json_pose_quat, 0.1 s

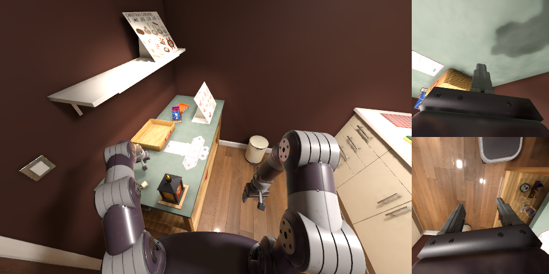R 325 -225 155, -1 -1 -100, -5 100 0, 71. L 605 442 83, 38 17 -91, -38 92 1, 0. Base. Camera 26 3 859, 73 2 -68, 2 -100 0
{"right": {"position": [0.325, -0.225, 0.155], "rotation": [0.006, 0.026, -1.000, 0.002], "gripper": 0.071}, "left": {"position": [0.605, 0.442, 0.083], "rotation": [0.208, -0.190, 0.958, 0.047], "gripper": 0.000}, "base": [0.000, 0.000, 0.000]}

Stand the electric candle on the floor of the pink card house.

{"left": {"position": [0.599, 0.442, 0.083], "rotation": [0.210, -0.224, 0.951, 0.029], "gripper": 0.002}}
